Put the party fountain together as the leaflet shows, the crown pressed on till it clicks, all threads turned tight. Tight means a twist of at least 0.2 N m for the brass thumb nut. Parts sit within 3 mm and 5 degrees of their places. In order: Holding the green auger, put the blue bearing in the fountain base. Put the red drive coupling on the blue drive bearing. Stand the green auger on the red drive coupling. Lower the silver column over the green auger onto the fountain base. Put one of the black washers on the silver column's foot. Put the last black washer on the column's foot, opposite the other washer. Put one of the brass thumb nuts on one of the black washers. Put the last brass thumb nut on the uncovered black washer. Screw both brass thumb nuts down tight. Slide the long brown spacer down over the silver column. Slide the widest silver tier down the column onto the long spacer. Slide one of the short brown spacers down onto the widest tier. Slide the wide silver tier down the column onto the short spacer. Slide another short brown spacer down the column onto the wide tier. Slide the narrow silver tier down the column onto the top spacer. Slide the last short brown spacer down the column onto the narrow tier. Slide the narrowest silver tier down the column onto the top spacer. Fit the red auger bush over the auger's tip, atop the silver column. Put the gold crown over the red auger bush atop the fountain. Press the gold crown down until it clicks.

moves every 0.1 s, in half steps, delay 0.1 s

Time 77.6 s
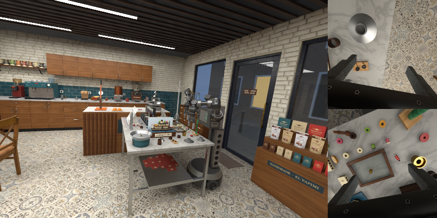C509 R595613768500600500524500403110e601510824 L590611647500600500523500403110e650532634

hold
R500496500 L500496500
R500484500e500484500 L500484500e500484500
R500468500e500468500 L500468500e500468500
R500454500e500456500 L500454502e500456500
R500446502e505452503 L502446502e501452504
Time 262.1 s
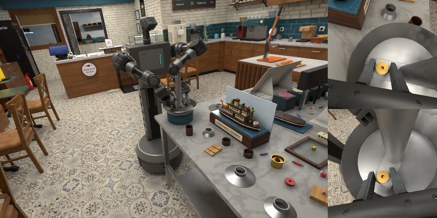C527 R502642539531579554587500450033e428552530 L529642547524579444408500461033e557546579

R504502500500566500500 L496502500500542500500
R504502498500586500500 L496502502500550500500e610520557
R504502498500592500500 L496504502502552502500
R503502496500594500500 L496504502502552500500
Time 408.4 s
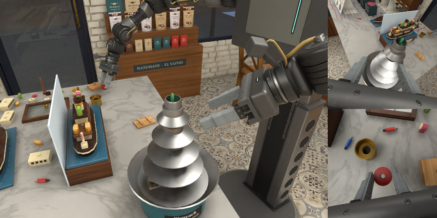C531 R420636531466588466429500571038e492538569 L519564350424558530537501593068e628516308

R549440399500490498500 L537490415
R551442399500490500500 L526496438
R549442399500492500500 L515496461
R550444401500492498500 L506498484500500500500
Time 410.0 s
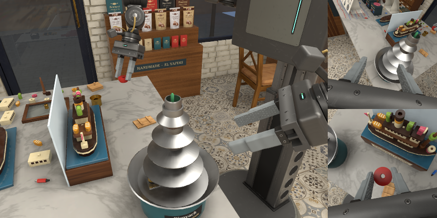C531 R461589450475588459414500552038e480510539 L526562333424558530537501593068e642518308

R550442401500492498500e499450403
R550442401500492498500
R551442399500492500500
R553444398500490500500
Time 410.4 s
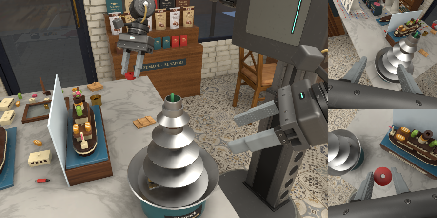C531 R471577429479588458411501546038e479500520 L526562333424558530537501593068e642517308

R551444399500490500500
R551444399500490500500e530458404
R551446399498492500500e536458405
R551448399498492500500
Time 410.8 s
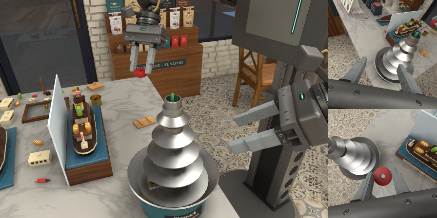C531 R482565408481588457408501540038e483492500 L526562333424558530537501593068e642518308

R553450396500492500500
R553458396500490500500
R554466394498490500500
R549478399498492500500
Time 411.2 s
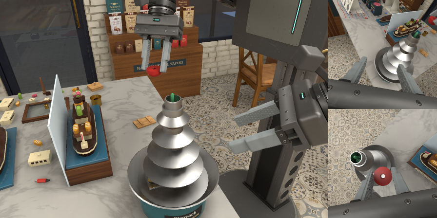C531 R492556387484588455406501535038e492486480 L526562333424558530537501593068e642518308

R544490411498492500500
R534498436
R521504460498496500500
R508510484
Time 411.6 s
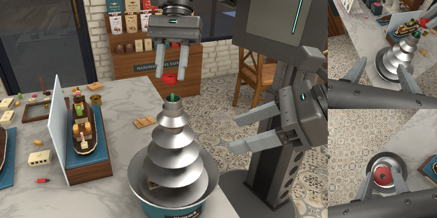C531 R501554371486588454405501530038e502486464 L526562332424558530537500593068e642518308

R501516496500498500500
R499516502
R500516502
hold
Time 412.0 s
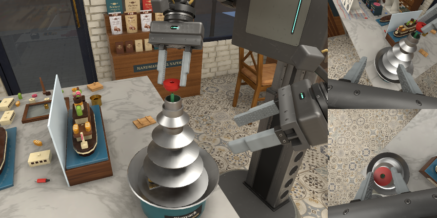C531 R501557369487588454404501529038e503488462 L526562333424558530537501593068e642518308

R500502500
hold
hold
R498504500500502500500
R498510499
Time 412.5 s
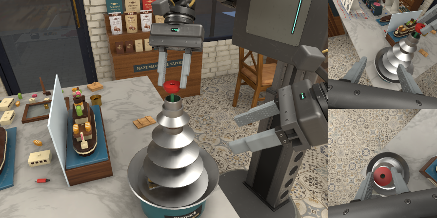C531 R501558369487588454404501529038e502489462 L526562333424558530537501593068e642518308

R500516498
R501516498
R502514500
R502512500
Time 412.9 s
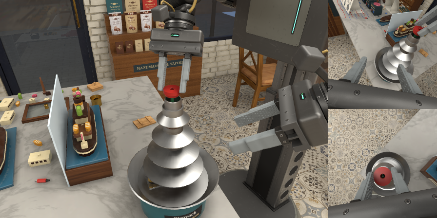C531 R501561369486588454405501530038e502490461 L526562333424558530537501593068e642518308

R502512500
R502514500
R500512500
R498512500
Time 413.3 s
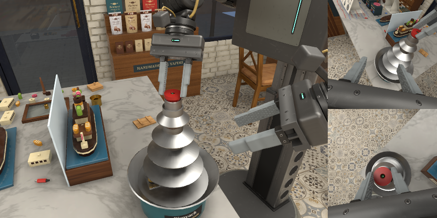C531 R501564369486588454405501530038e502492460 L526562333424558530537501593068e642518308

hold
hold
hold
R499502502500500500517
hold
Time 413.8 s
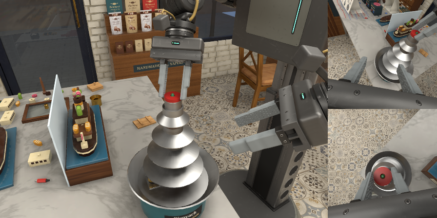C531 R502565369487588454405501530038e501493460 L526562333424558530537501593068e642518308

R500500500
hold
hold
hold
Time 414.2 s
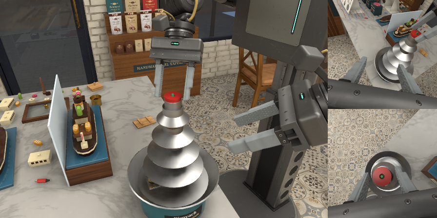C531 R501565369487588454405501530055e501493460 L526562333424558530537501593068e642518308

R501492504
R502476510
R501460522
R500450535
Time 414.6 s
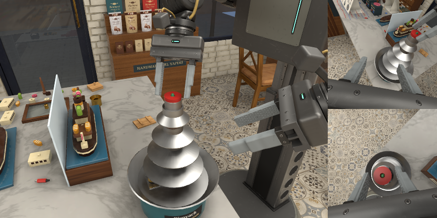C531 R502563369486588454405501530055e501492461 L526562333424558530537500593068e642518308

R492462560500502500500e480464554
R476492586500504500500
R458522605500504500500
R447538612502506500500
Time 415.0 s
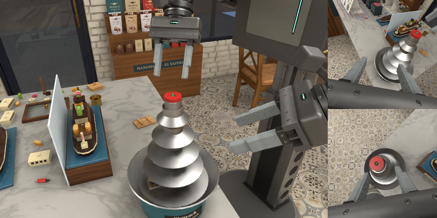C531 R500556380485588454405501531055e497486472 L527562332424558530537500593068e642518308

R442546609502506500500
R441550605500506500500
R442550601500506500500e460530598
R440554601502506500500
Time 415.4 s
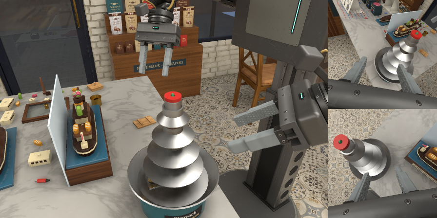C531 R489565403484588455406501535055e486491492 L526562333424558530537500593068e642518308

R438554600500506500500
R436558602500508500500
R436556600500508500500
R437556598500508500500e490542595
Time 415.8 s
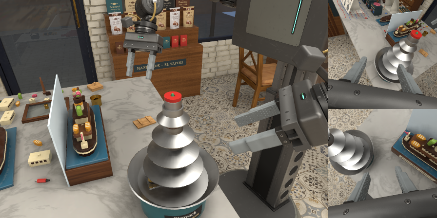C531 R476576423481588456408500539055e479499512 L526562333424558530537501593068e642518308

R439556595500506500519e498540591
R439556595500506500500
R437556598500506500500
R436556600500508500500
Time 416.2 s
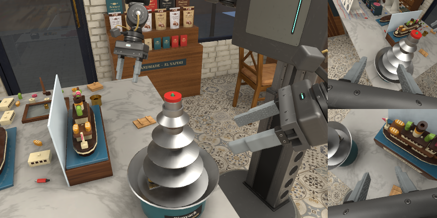C531 R463588443480588456410501544059e478508532 L526562333424558530537501593068e642518308

R436558600500508500500
R437558598500508500500e519532569
R439556597500506500500e519532559
R439554595500506502500e520532557
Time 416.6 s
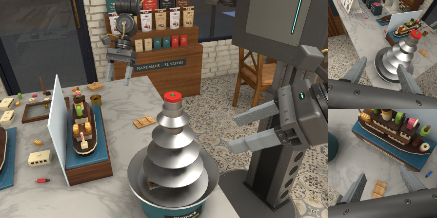C531 R450600463478588458412501548074e481517548 L526562333424558530537501593068e642518308

R437556598500508502500e521532552
R438560600500508500500e518532541 Le502500500
R436558600500508500500
R437556598500506502500
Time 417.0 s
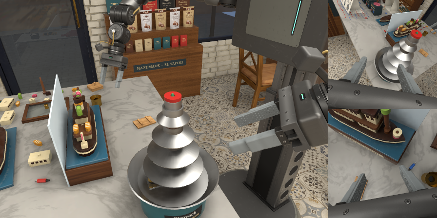C531 R438612483475588459415501552074e485524559 L526562333424558530537500593068e642518308

R439560597500506502500
R437556598500508500500
R440554593500508500500
R445550588500506500500
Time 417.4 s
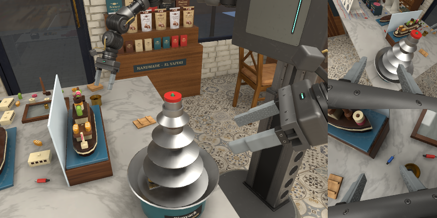C531 R425623503473588460417501556074e487530563 L526562333424558530537501593068e642517308

R457540568500504502500
R470528546500504502500
R484516527
hold
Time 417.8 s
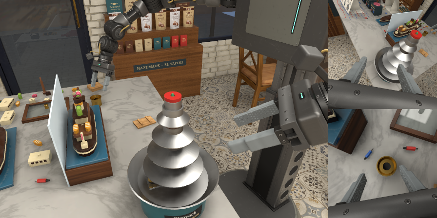C531 R416632518472588461419501559074e487536561 L526562333424558530537501593068e642517308

R499500502
hold
hold
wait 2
R501500498
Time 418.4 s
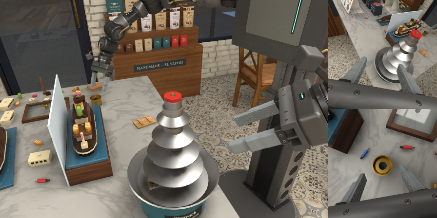C531 R415633519471588461420500559074e487537560 L526562333424558530537501593068e642517308

hold
hold
hold
R494508493
R490518486
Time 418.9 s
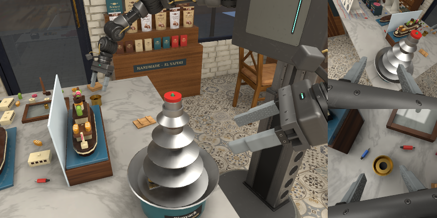C531 R415633519471588461420500559074e487537560 L526562333424558530537501593068e642517308

R484530477
R482538476
R485540479
R491536488
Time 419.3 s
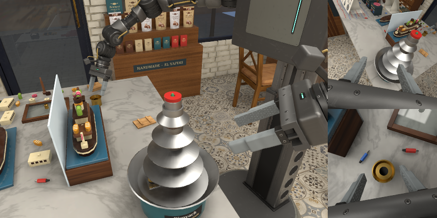C531 R412638515472588461419500559074e485542554 L526562333424558530537501593068e642517308

R496530493
R497522497
R500512498
hold
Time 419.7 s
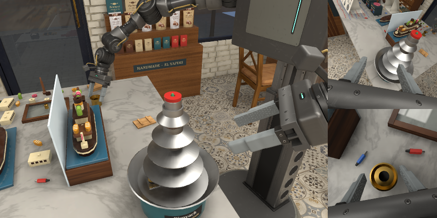C531 R411645513472588461420500559074e484547549 L526562333424558530537501593068e642517308

hold
R500500502500500500472
hold
R500500500
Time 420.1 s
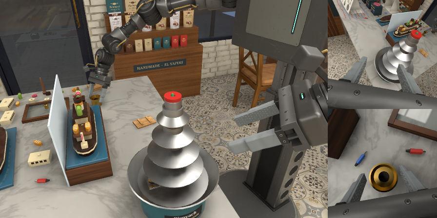C531 R411645513471588461420500559073e484548549 L526562333424558530537501593068e642517308

hold
hold
hold
R500484500
R501464498
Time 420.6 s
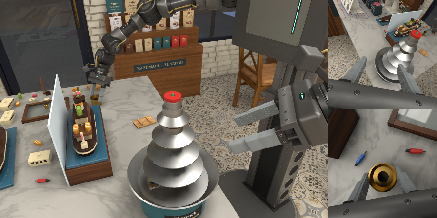C531 R411645513472588461420500559056e484548548 L526562333424558530537501593068e642517308

R513442485
R526430465500496500500e501438531
R543426440500494500500
R559430420500492498500
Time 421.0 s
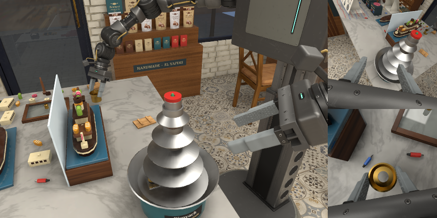C531 R413635510471588461419500559056e484539554 L526562333424558530537501593068e642517308

R566432408500492498500
R566432408500492500500
R563432406500492500500
R563432406500492498500
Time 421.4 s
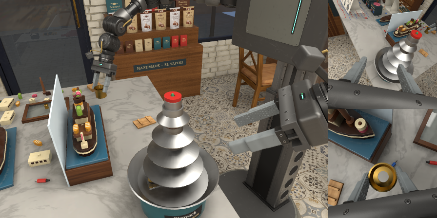C531 R425621493474588460416500555056e485529557 L526562333424558530537501593068e642517308

R561432405500492498500e489460472
R561432405500492498500e484458461 Le502500500
R561432405500490500500e486456458
R559430403500490500500
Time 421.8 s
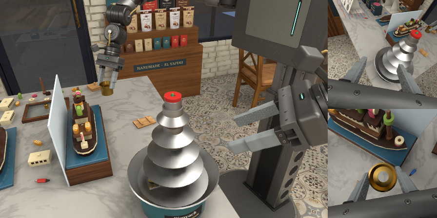C531 R438608474476588458413500550056e483522552 L526562333424558530537500593068e642518308

R560436407500492500500
R559430403500492498500
R559432403500492498500
R559432403500492500500
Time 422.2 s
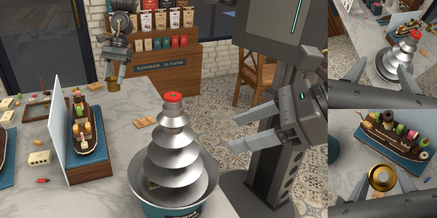C531 R450594454479588457411500545056e480513541 L526562333424558530537501593068e642518308

R559432403500492500500e496450418
R559432403500492500500e502446415
R559432405500492498500e506448416
R559432405500492500500
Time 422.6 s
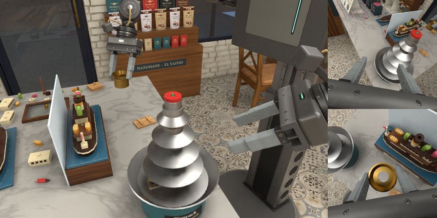C531 R462580434481588456408500540056e479503524 L526562333424558530537501593068e642518308

R559432403500492500500
R559436403500492500500
R561436403498492499500
R561438403498492500500
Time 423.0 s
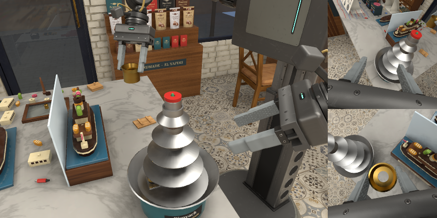C531 R474566414484588455406501534056e482494506 L526562333424558530537501593068e642517308

R560440401500492500500e543456405
R562444398500492500500
R563450396500492500500
R563460394498492500500
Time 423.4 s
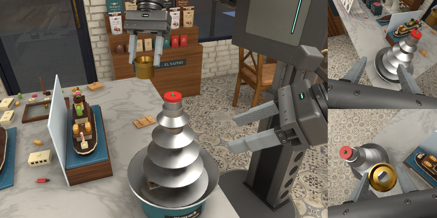C531 R486554394487588454404501529056e490486487 L526562333424558530537501593068e642518308

R560476399498492500500
R552492411498492500500
R539500433
R525506459
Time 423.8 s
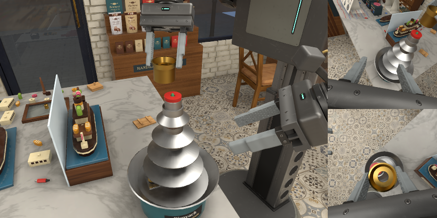C531 R498549373490588453403501524056e501484468 L526562332424558530537501593068e642518308

R512510481500498500500
R501516496
R499518502
R499516502
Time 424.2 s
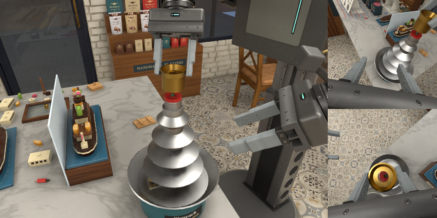C531 R502551368490588453402501522056e504486462 L526562333424558530537501593068e642518308

R500510502
hold
hold
hold
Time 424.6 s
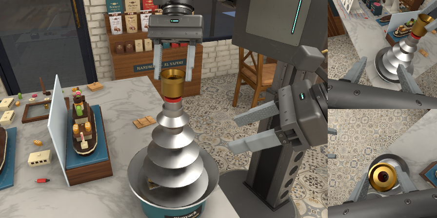C531 R502553368490588453402501522056e503487462 L526562333424558530537501593068e642518308

hold
hold
hold
R499498502
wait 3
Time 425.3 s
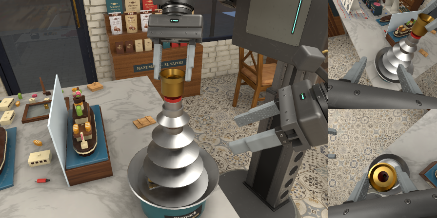C531 R502553368490588453402501522056e503487462 L526562333424558530537501593068e642518308

R502506501
R502512501
R500516502
R500516502
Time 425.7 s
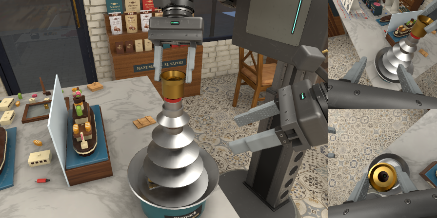C531 R502555368490588453402501522056e503488462 L526562333424558530537501593068e642518308

R500516502
R500518500
R500518500
R500520500
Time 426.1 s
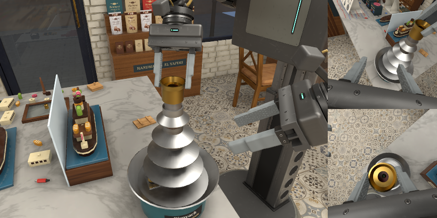C531 R502559368490588453402501522056e502490462 L526562333424558530537501593068e642518308

R500518502
R500516502
R500508502
R500504500
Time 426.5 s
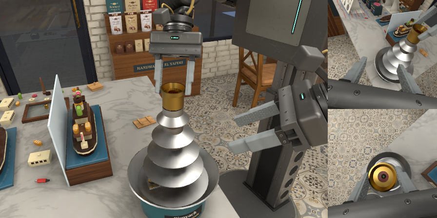C531 R502562368490588453402501522056e501492462 L526562333424558530537501593068e642518308

R500500500
hold
hold
R500500500500500500511
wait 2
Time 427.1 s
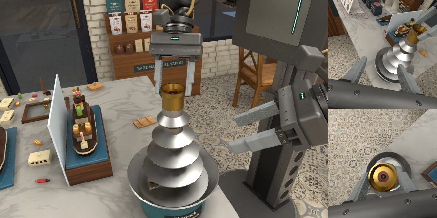C531 R502562368490588453402501522064e501492461 L526562333424558530537501593068e642518308

hold
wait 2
R500492500
R500482500
R500472498
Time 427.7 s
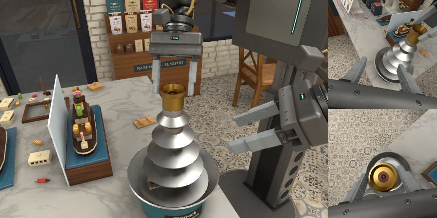C531 R502562368490588453402501522067e501492461 L526562333424558530537501593068e642518308

R500470498
R502476500
hold
hold
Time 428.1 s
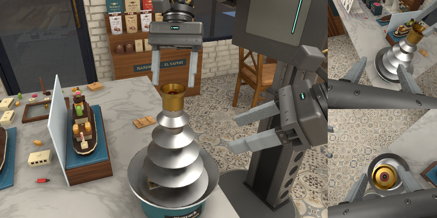C531 R502556368490588453402501522067e502489462 L526562333424558530537501593068e642518308

R498500500
R498500500500500500476
hold
hold
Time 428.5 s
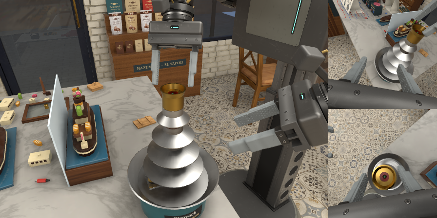C531 R502557368490588453402501522067e502489462 L526562333424558530537501593068e642518308

hold
hold
hold
R500504500
R500512500
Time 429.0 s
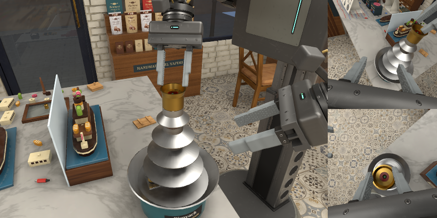C531 R502557368490588453402501522043e502489462 L526562333424558530537501593068e642518308

R500520500
R500524500
R500528502
R500534500
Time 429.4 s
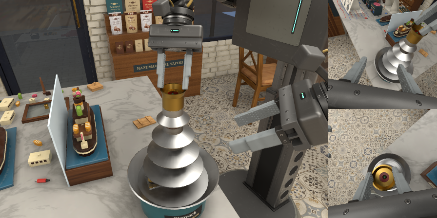C531 R502558368490587452402501522043e502490461 L527562333424558530537501593068e642517308

R500536500
R500538500
hold
R498538500506500499500
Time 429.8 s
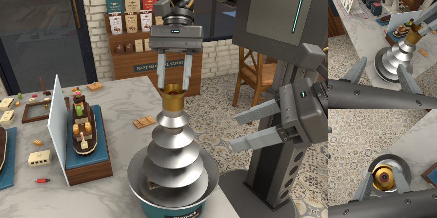C531 R502559368490586451403501522043e501491462 L527562333424558530537501593068e642517308

hold
R498534500
R499522502e506498492
R499504506
